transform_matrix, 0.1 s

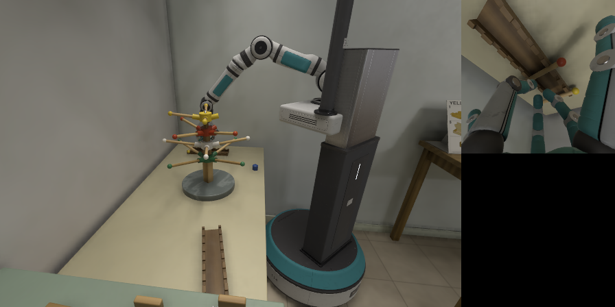R 590 397 79, 24 -4 -97, 67 73 14, 17, tips 0 -16 147, 112 -36 129, 10 13 147, -10 13 146, -113 -37 129. Base. Camera -560 1008 576, 75 -52 -41, -57 -82 0
matrix: -0.706 0.666 0.242 0.590 0.679 0.733 -0.040 0.397 -0.204 0.136 -0.970 0.079; gripper: 0.017; thumb: 0.000 -0.016 0.147; index: 0.112 -0.036 0.129; middle: 0.010 0.013 0.147; ring: -0.010 0.013 0.146; little: -0.113 -0.037 0.129
base: 0.000 0.000 0.000

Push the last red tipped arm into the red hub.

matrix: -0.706 0.666 0.242 0.590 0.679 0.733 -0.040 0.397 -0.204 0.136 -0.970 0.063; gripper: 0.018; thumb: 0.000 -0.017 0.147; index: 0.112 -0.036 0.130; middle: 0.010 0.014 0.147; ring: -0.010 0.014 0.147; little: -0.113 -0.036 0.129
